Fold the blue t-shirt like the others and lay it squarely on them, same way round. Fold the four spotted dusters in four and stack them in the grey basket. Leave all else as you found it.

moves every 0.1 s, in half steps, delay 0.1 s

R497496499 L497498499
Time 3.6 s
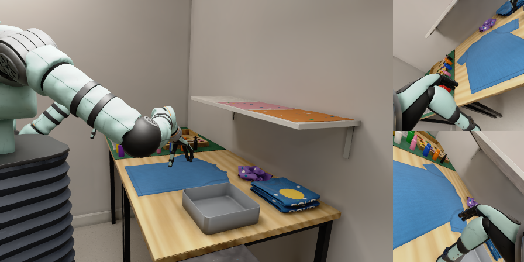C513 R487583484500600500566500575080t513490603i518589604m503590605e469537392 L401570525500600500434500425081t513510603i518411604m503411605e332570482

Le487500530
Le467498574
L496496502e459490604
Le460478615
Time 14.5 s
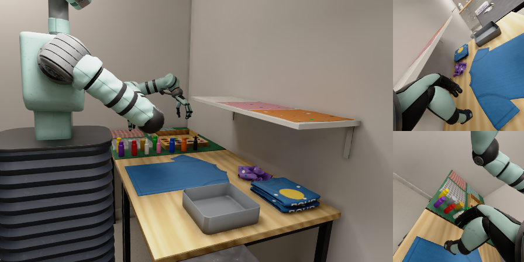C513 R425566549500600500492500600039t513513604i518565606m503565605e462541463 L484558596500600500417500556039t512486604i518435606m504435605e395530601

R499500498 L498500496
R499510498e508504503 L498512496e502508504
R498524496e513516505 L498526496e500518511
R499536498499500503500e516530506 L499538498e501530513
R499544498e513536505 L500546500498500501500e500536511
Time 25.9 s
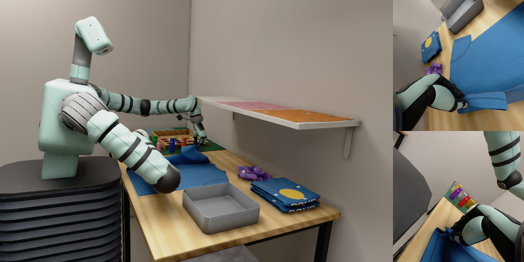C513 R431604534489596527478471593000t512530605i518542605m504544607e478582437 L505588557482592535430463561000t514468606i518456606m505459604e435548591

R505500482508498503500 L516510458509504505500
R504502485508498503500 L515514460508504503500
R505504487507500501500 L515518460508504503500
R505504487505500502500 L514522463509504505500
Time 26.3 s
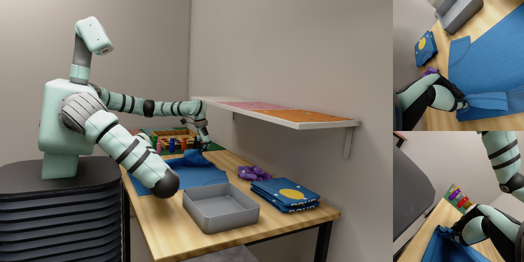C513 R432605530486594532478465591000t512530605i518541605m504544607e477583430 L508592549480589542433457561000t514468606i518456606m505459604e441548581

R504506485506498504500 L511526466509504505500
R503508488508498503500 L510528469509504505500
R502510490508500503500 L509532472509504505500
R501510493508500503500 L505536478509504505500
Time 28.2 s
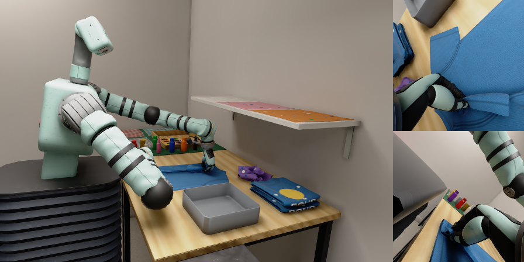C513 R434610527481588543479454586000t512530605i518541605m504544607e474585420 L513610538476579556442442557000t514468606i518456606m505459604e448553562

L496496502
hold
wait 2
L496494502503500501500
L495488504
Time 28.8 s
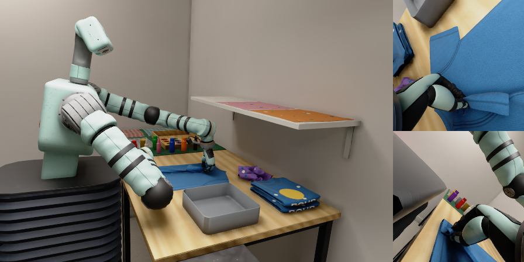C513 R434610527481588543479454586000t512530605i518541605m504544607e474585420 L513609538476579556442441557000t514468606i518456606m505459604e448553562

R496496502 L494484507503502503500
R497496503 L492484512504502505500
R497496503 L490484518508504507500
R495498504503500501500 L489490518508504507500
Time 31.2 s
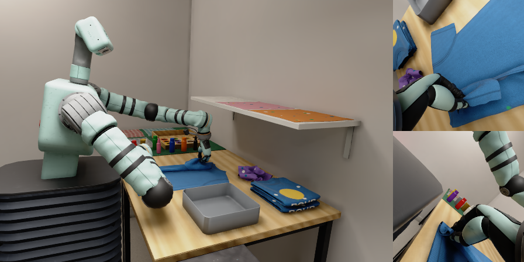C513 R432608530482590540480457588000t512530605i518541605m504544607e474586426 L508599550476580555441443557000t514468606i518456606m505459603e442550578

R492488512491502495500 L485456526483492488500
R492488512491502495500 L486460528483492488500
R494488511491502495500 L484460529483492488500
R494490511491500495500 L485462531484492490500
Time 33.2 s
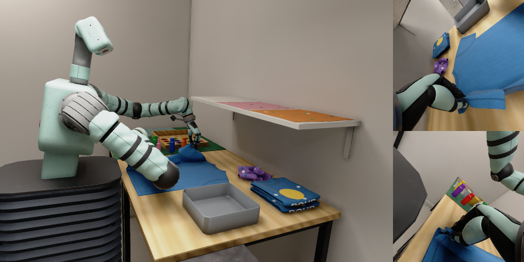C513 R429606539491598519479480596000t512530605i518541605m504544607e477582448 L498590573492598519423481561000t514468606i518456606m505459604e418554604

R498498496
R500498496
hold
R498496496
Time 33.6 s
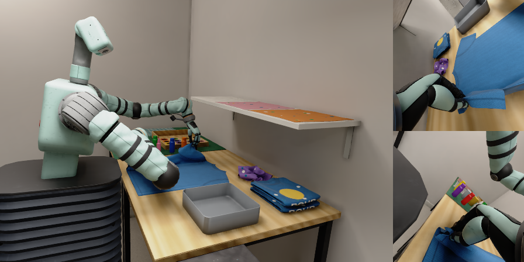C513 R429606539491598519479480596000t512530605i518541605m504544607e477582447 L498590573492598519423482561000t514468606i518456606m505459604e417554605

L498496496
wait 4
R500498496502500499500 L501496493503500501500
R501498493504500500500 L503496488505500502500
R502498490506500504500 L508496479511500504500
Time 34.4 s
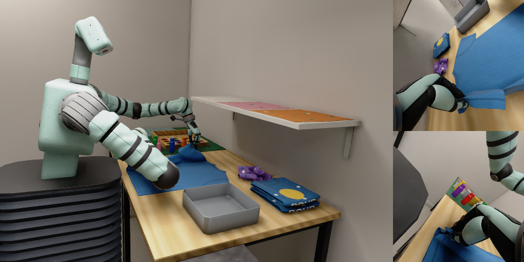C513 R429606538491598520478479595000t512530605i518541605m504544607e477582446 L498590572491598520423481561000t514468606i518456606m505459604e419554604

R503496488509500505500 L510494469517500508500
R505498482511500504500 L515496460519500509500
R506498480513500505500 L518496457522500510500
R505498482513500505500 L516498458525500511500
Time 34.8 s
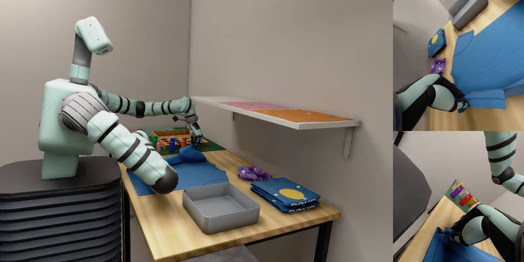C513 R430606536488596526479472594000t512530605i518541605m504544607e476585438 L501590566486594532424469558000t514468606i518456606m505459604e428550597

R504498485513500505500 L516502458525500511500
R504500485511498504500 L515512460523500507500
R505504487511498504500 L512520464520500506500
R502504490511500504500 L510524469519500507500
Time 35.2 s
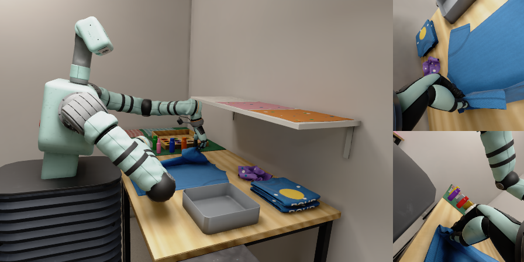C513 R431607532484592536480461590000t512530605i518541605m504544607e474586430 L505593557478584550428452550000t514468606i518456606m505459604e438548587

R502504490508500503500 L510528469519500507500
R502504490508498503500 L510528469519502507500
R502504490507498501500 L510528469517502508500
R502504490507498501500 L510526469516500506500
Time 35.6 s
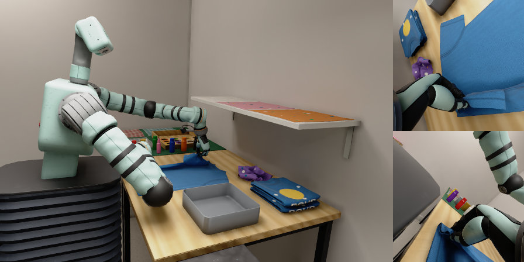C513 R432608531482589541480456587000t512531605i518541605m504544607e473586425 L507598551474576560431442543000t514468606i518456606m505459604e444549576

R502506490505500502500 L510526469515500504500
R502504490505500502500 L510526469513500505500
R502504490505498502500 L511526471513500505500
R502504490505498502500 L508524474511500504500
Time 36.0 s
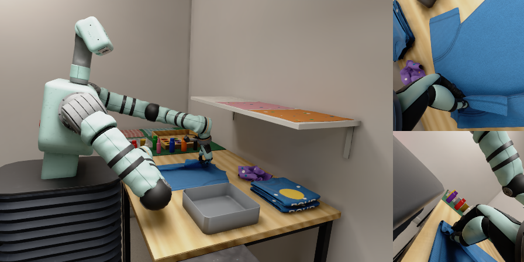C513 R433609529481587545480452585000t512531605i518542605m504544607e473586421 L510605545470567568434435536000t514468606i518456606m505459604e448551562

R500502491 L505520478511500504500
R499502494503500501500 L503512483
L500504491504502500500
L498500496
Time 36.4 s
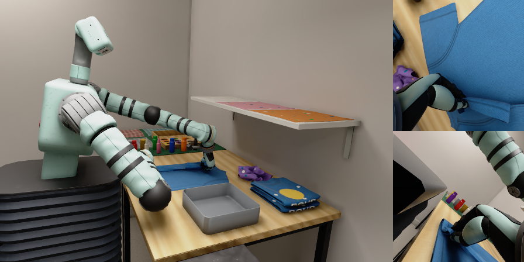C513 R434611527480586547480449584000t512531605i518542605m504544607e472585419 L512609541469562572436431532000t514468606i518456606m505459603e450552553

hold
hold
R498498501
Rt505533482i496477487m500485491 Lt504464480i498522488m499508496
R497498499499500498500t504524488i498485492m500492494 L497496499497500499500t502474487i499514493m499502498
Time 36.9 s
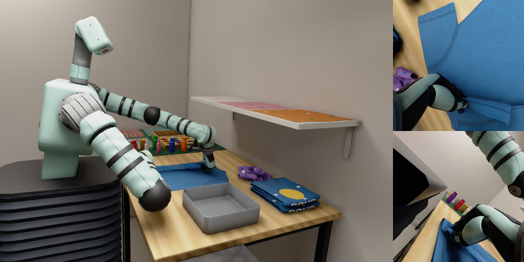C513 R434611527479586547480449584000t512531605i518542605m504544607e473585419 L512609540469561573436430532000t514468606i518456606m505459604e450552553

R498496496497500497500t502506497i499502499m499504498 L497496499496500500500t500495496i500499498m499491501
Rt501492500i500514501m499513499 L497496499496500500500t499510499i501487500m499487501
R499496498497500499500t501489500i500517501m499513499 L498496496497500497500t499513499i502487499m499485502
R500498496495500498500t501487501i500515500m500511500 L498496496497500497500t499515500i501488500m499488501
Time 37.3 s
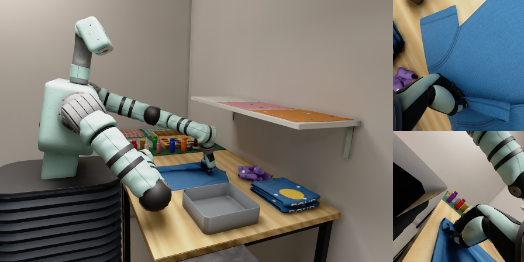C513 R434610526481587545480451585015t513526604i518553606m503554605e473585419 L512609540470564571435432534014t513473604i517446605m504447604e449552553

R500498496495500498500t500494500i500506499m500504500 L497494497495500498500t500507500i500495500m500494501
R499496498495500498500i500501499 L497494497495500498500t500502500
R499496498495500498500i500499500 L497496499497500497500t500499500i500501500
R498498496497500497500 L497496499494500496500
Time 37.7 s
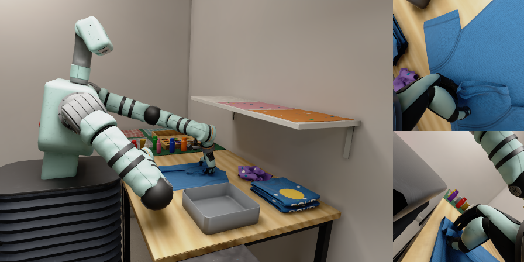C513 R434610525482589542479455587026t513520604i518559605m503558605e474584419 L512609539471567569434434536026t512480604i518441605m504441605e449552555

R498498496494500496500 L498496496489500496500m500501500
R499498494489498496500 L498498495484498494500
R502498490487498495500 L499500492478498490500
R504498489484500494500 L500498489475500489500
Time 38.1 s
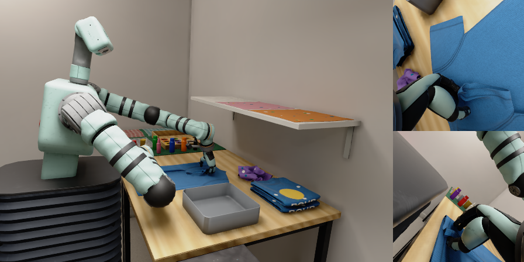C513 R435611524484592535477462589026t513520604i518558605m503558605e476582420 L513610537474576560431442543025t512480604i518442605m504442605e448553560

R504498489483500492500 L499498487475500489500
R503498488483500492500 L500498485475500487500
R502498486483500492500 L499496483473500488500
R504496485486500493500 L501496482474498490500
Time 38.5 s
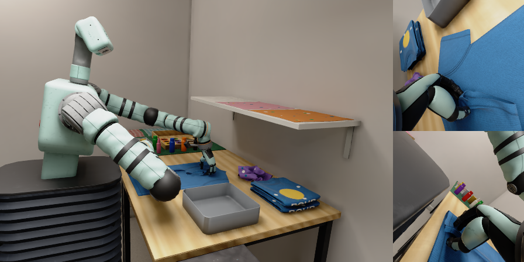C513 R436611520489597524475475594026t513520604i518558605m503558605e480578423 L514610533481588544426458553025t512480604i518442605m504442605e445556567

R504496485486502493500 L503496481475498489500
R506496484487502495500 L504496474476496487500
R505496482487502495500 L504496470476494487500
R505494482489504494500 L503494472475494487500
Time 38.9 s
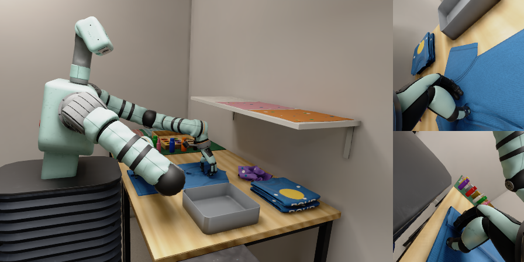C513 R438611516494599514476485596026t513520604i518558605m503558605e483575424 L515610527488596526422475557025t512480604i518442605m504442605e442560571

R506492480489504496500 L500494476475494489500
R510490478490508498500 L494492481482492489500
R513488475492512497500 L489490485485492491500
R514484472495512498500 L486484489489492496500
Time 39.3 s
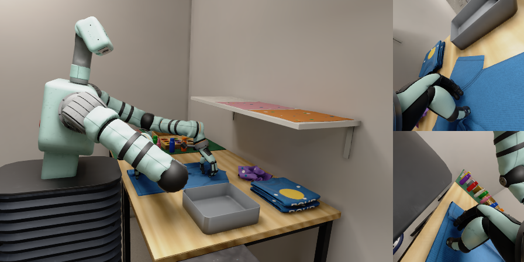C513 R441609510497600507483493598026t513520604i518558605m503558605e484572422 L514609522495599510417490554025t512480604i518442605m504442605e439564574

R516480471495512498500 L487476491492492497500
R516476473495512498500 L488472492494494496500
R516474477496512500500e504486479 L489472496495494498500
R510478484497510499500e477528478 L492474497497496497500
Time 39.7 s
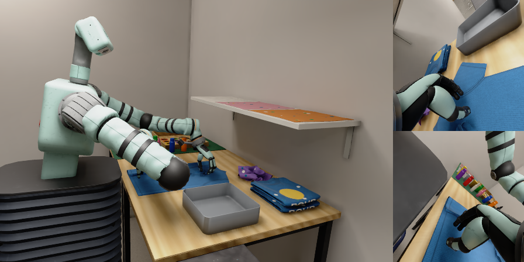C513 R445605505498600504491496599026t513520604i518558605m503558605e485568417 L513604520496600506414494551025t512480604i518442605m504442605e438564576

R501480493e433592486 L493478499497498497500
R495476502501500497500e374652513 L493480499497496499500
R507480490499504498500e326664528 L493478499497496499500
R517490479496508500500e297636552 L492472501497496499500
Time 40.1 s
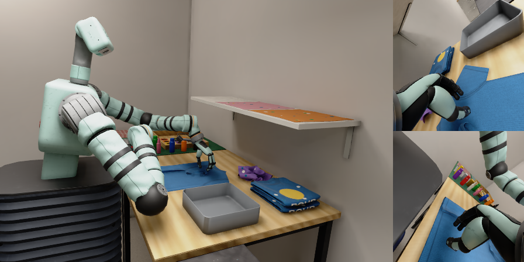C513 R446600504498600504494496600025t513520604i518558605m503558605e460596418 L512600520498600503413496549025t512480604i518442605m504442605e437563578

R510498484e277600594 L492470501497496499500
R500500496497504497500e354550579 L494480501497498499500
R498500501498502496500
hold
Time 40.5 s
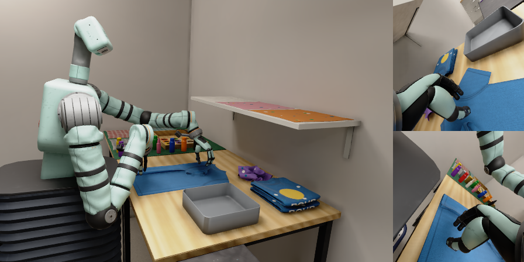C513 R447600501499600502496498600025t513520604i518558605m503558605e430608431 L510596520498600502412498547025t512480604i518442605m504442605e437562579

R500498500
hold
hold
R495496502
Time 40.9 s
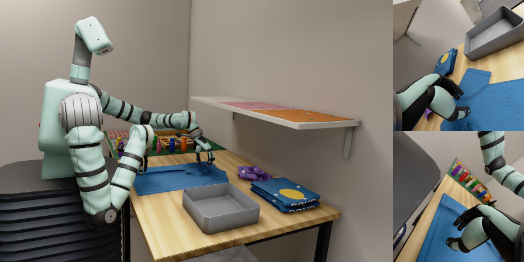C513 R448601501499600502496498600025t513520604i518558605m503558605e430608431 L511596520498600502412498547025t512480604i518442605m504442605e437562579

hold
hold
hold
B499500495
B497500482
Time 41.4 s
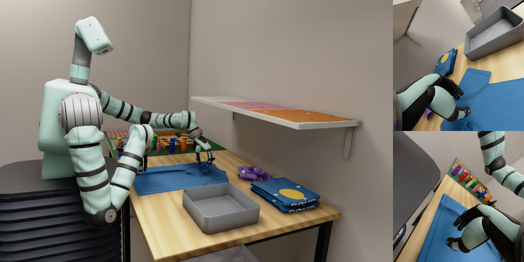C513 R447600502499600502496498600025t513520604i518558605m503558605e430608431 L511596520498600502412498547025t512480604i518442605m504442605e437562579

B495500465
B492501450
R497496497 B490501440
B490501436
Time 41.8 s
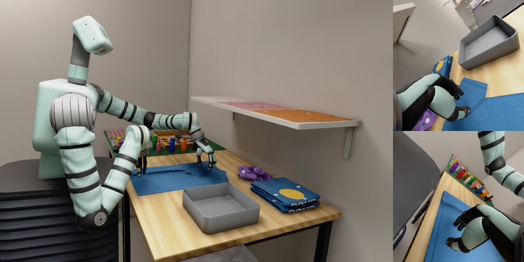C513 R446600491499600503511498599025t513520604i518558605m503558605e419609423 L512596499498600502420498560025t512480604i518442605m504442605e447562569

B490501438
B491501445
B493500457
B496500474
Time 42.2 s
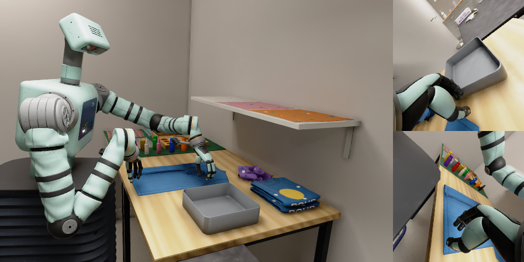C513 R443600479500600503526497596025t513520604i518558605m503558605e405608417 L509596478499600502430498571025t512480604i518442605m504442605e457562555

B499500490
hold
hold
hold
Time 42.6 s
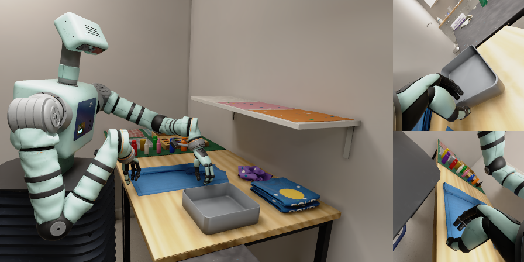C513 R443600477500600503529498596025t513520604i518558605m503558605e403608416 L509596474499600502432498573025t512480604i518442605m504442605e458562554

L496496500
hold
hold
hold
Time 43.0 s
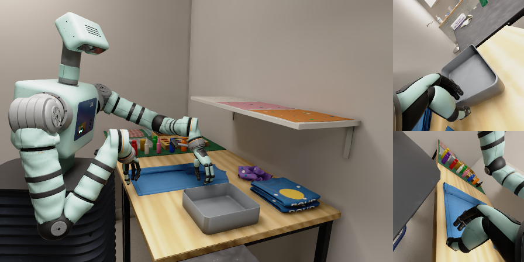C513 R442600477500600503529497596025t513520604i518558605m503558605e403608416 L508596474499600502432498573025t512480604i518442605m504442605e458562554

R501498502500498500500t500496501i500504500m500504500e510498493 L502498504500504500500t500505500i500495500m500495500
R501498502500496500500i500505500e519496485 L505498506500508500500
R503500503500492500500i500504500m500504500e525494482 L510500513500512500500
R508502503500488500500t500498500e528492483 L517504519500518500500
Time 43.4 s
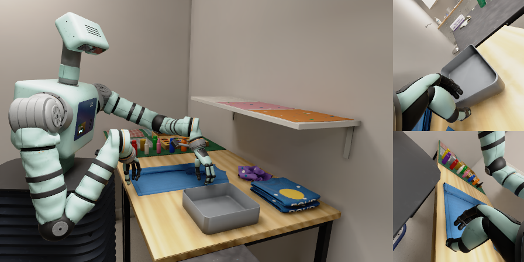C513 R443601478500600503527498596032t512517605i518562605m503562605e407608413 L510596475499600502435498576033t512483604i518438605m504438605e458562555

R511502506500486500500 L521506521497524499500
R512502508499484498500 L522506525497528499500
R512502508499484498500 L523506527498530501500
R511504506500484500500 L525506526500530500500
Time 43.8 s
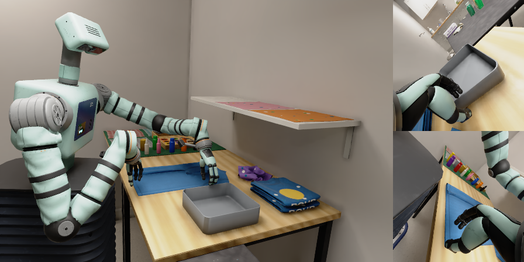C513 R446602479500600502516498599035t512516605i518563606m503563605e412606412 L515598480499600501451499587035t512484604i518437605m504437605e458561555

R511504506500484500500 L525508526499528498500
R513502505497482499500 L526510528500528500500
R514502507497482499500 L528514529502528499500m499498501
R514504507500484500500 L529518531502528499500i500503501
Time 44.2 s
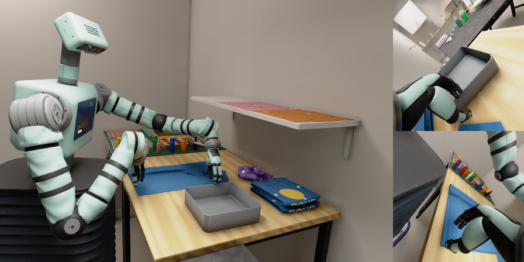C513 R449603480500600501503499600035t512516605i518563606m503563605e418605412 L521599485500600500471500596035t512484604i518435605m504439605e459560552

R514504507500484500500 L528522533503528501500m499497501
R517504508500484500500e518496510 L527524532504528500500
R516504506498486501500e516496510 L527528530504526500500i498508500m500496501
R513504505497488499500 L524530529507522501500i498510499
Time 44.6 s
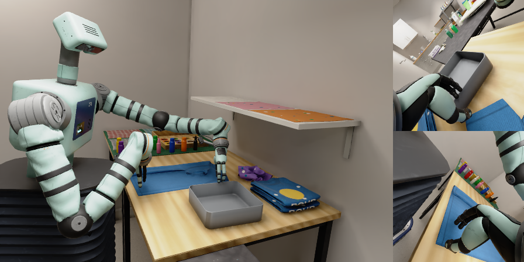C513 R451604481500600501490499600035t512516605i518563606m503563605e421603414 L527599490501600497493503600038t512484604i519430606m503439605e462554542

R511502506499490498500 L517530523509514500500i498513499
R508500503500494500500 L508530518509508500500i498516499m500496502
Li498519499
R503498503 Li498521498m500495502
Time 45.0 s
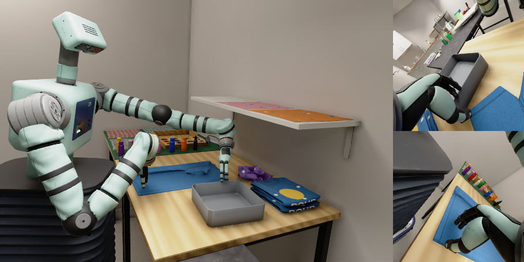C513 R453605482500600500484500599035t512516605i518563606m503563605e423603414 L529600492501600495504505600039t512485604i519427605m504439604e464546532

Li498523498
Li498524497m499494502
Li498525497m499493503
Li498526496m499492503
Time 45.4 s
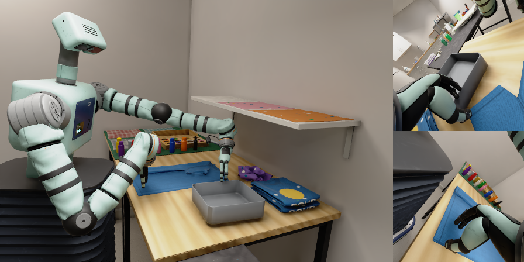C513 R453605482500600500484500599035t512516605i518563606m503563605e423603414 L529600492501600495504505600037t512485604i519430605m504441604e464546531

R505500502 Li498526495m499490503
R509500500 Lm500487503
R511500500 Li499511497
Li500491502m501501499
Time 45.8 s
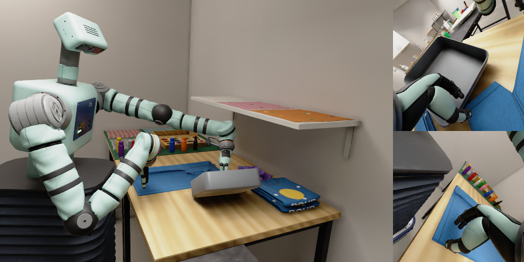C513 R455605482500600500484500599035t512516605i518563606m503563605e424603414 L530604494500600498503502600028t512485604i517455601m503433607e464547531

Li501484504m500505498
Li501484504m500505499
Li501490502
hold
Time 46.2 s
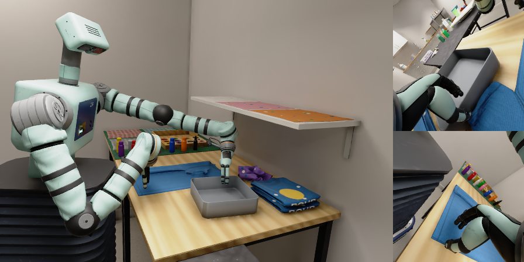C513 R454605482500600500484500599035t512516605i518563606m503563605e423603414 L530603494500600500503500600034t512484604i517440605m503436605e464546531

hold
L494496501500498500500e499506507
L493496503500496500500e499516522
L492498506500492500500e497526537
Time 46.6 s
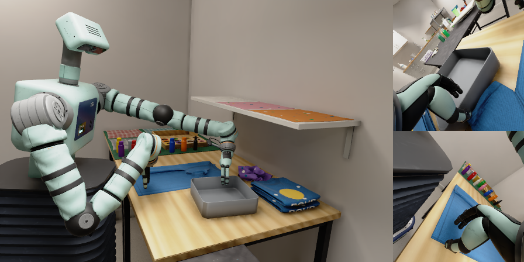C513 R455605482500600500484500599035t512516605i518563606m503563605e423603414 L530604494500600500502500600035t512484604i518437605m503437605e464548534

L491498504500486500500
L492498506500482500500
L492500506500482500500
L493498503500482500500
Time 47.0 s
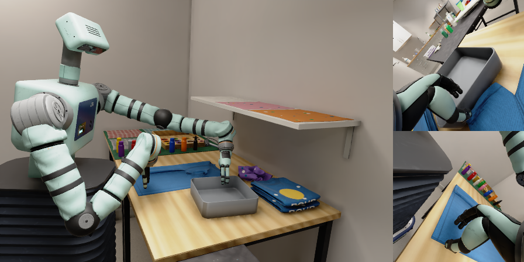C513 R455605482500600500484500599035t512516605i518563606m503563605e423603414 L530604495500600501491499600035t512484604i518437605m503437605e462555544

L494496505500482500500
L494498507500482500500
L495498504500486500500
L496498502498490501500
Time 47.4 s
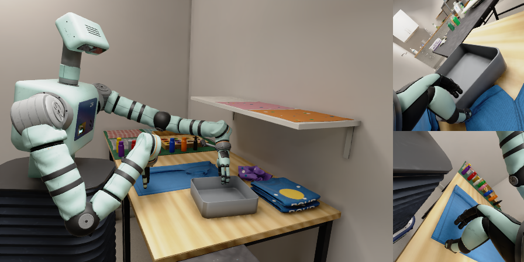C513 R454605482500600500484500599035t512516605i518563606m503563605e423603414 L529604496500600501478499597035t512484604i518437605m503437605e461558550

L496498502
L496498502499498498500
hold
hold
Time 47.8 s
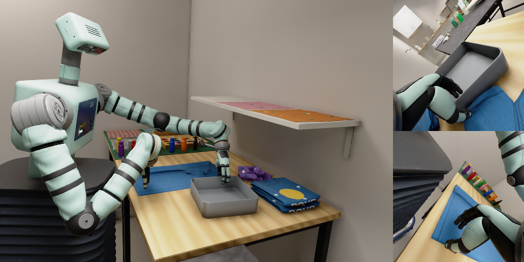C513 R455605482500600500484500599035t512516605i518563606m503563605e423603414 L529604496500600500474500597035t512484604i518437605m503437605e460558552

Lt500497501i500504500m500504500
L497496499t500495501i500505500m500505500
Lt500495500i500505500m500505500
Lt500494500i500505500m500505500
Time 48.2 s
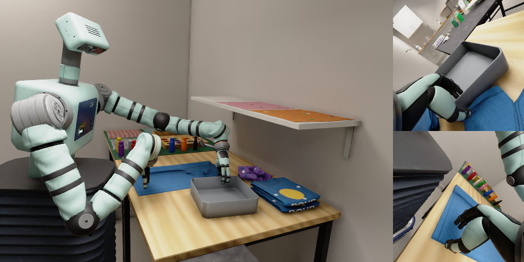C513 R454605482500600500484500599035t512516605i518563606m503563605e423603414 L529604496500600500474500597028t512481605i518441605m503441605e460558551

Lt500494500i500505500m500505500
Li500505500m500505500
Lt500495500i500506500m500505500
Lt500495500i500506500m500505500
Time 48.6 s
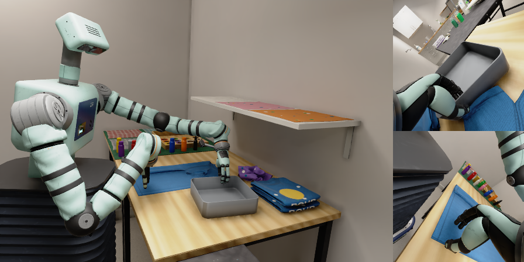C513 R454605482500600500484500599035t512516605i518563606m503563605e423603414 L529604496500600500474500597016t513475605i518447606m503446605e460558551

Lt500494500i500506500m500506500
Lt500494500i500506500m500506500
Lt500494500i500506500m500506500
Lt500494500i500505500m500506500
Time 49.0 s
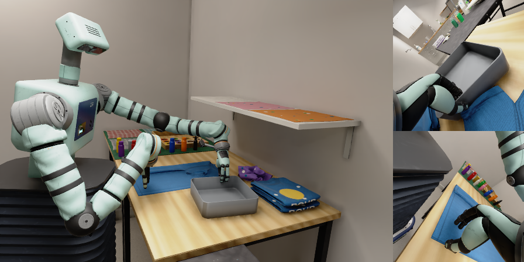C513 R454605482500600500484500599035t512516605i518563606m503563605e423603414 L529604496500600500474500597003t513469605i518454606m503453606e460558551

Lt500497499i500503499m500501499
Lt501493497i500505498m500501498
Lt501489495i499507497m500502498
Lt501489495m500503498
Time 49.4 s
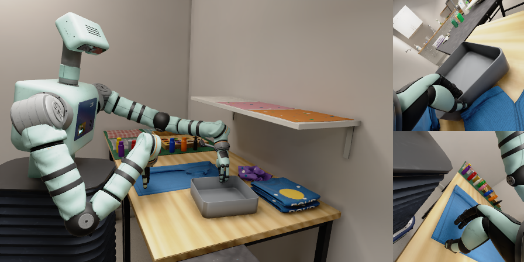C513 R454605482500600500484500599035t512516605i518563606m503563605e423603414 L529604496500600500474500597000t513467605i518456606m503455605e460558551

Lt501488496i499508497m500504499
Lt501489496m501504498
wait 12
L496496495
L494494492500498500500
